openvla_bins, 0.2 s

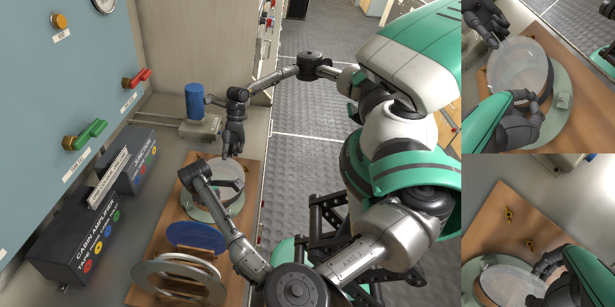R -19 19 935, -17 91 -37, 5 39 92, 22, tips 15 28 124, 24 65 125, 6 66 125, -10 40 66, -21 39 60. L -66 176 804, -8 89 45, -16 43 -89, 0, tips 33 -78 94, 30 -112 120, 6 -40 64, -10 -38 59, -22 -38 54. Base. Camera 722, 4 -74 -68

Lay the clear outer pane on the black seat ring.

128 128 128 128 128 128 59 128 128 128 128 128 128 128 128 128 128 128 128 128 128 128 129 126 129 128 128 128 0 128 128 128 128 130 128 128 128 128 128 128 128 128 128 128 128 128 128
